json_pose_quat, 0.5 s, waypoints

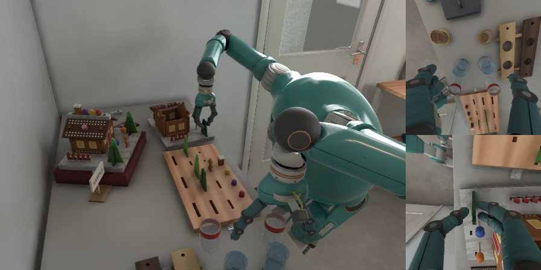R 386 -227 56, -1 0 -100, 95 30 -1, 15, tips 0 -17 146, 12 16 147, -12 15 147. L 377 492 194, 1 0 -100, 100 -7 1, 126, tips 0 75 145, 12 -74 147, -12 -74 147. Base. Camera 593 865 652, -16 -85 -51, -99 17 3
{"right": {"position": [0.386, -0.227, 0.056], "rotation": [0.002, -0.592, -0.806, 0.004], "gripper": 0.015, "thumb": [0.000, -0.017, 0.146], "index": [0.012, 0.016, 0.147], "middle": [-0.012, 0.015, 0.147]}, "left": {"position": [0.377, 0.492, 0.194], "rotation": [0.004, 0.732, 0.682, 0.002], "gripper": 0.126, "thumb": [0.000, 0.075, 0.145], "index": [0.012, -0.074, 0.147], "middle": [-0.012, -0.074, 0.147]}, "base": [0.000, 0.000, 0.000]}

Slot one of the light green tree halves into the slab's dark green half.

{"right": {"position": [0.408, -0.150, 0.106], "rotation": [-0.004, -0.607, -0.795, -0.004], "index": [0.012, 0.015, 0.147]}, "left": {"position": [0.377, 0.492, 0.193]}}
